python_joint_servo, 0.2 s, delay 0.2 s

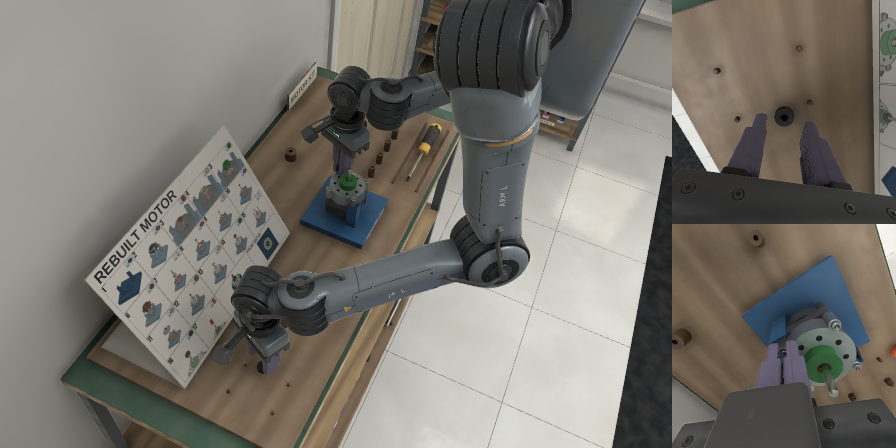R joints -2 5 -50 96 51 -92 111, 308 -30 125, 0 1 -100, -93 37 0, 7. L joints -18 -6 36 97 -30 -78 -121, 252 408 58, 0 0 -100, 91 -41 0, 37. Torso joints 652. Base. Camera -37 849 1087, 23 -59 -78, -90 -44 6
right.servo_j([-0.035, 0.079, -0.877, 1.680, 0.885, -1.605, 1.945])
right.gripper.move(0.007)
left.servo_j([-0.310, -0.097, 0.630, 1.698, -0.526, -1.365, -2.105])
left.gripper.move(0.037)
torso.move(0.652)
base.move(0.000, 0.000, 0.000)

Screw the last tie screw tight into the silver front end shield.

right.servo_j([-0.033, 0.078, -0.879, 1.678, 0.892, -1.606, 1.955])
right.gripper.move(0.022)
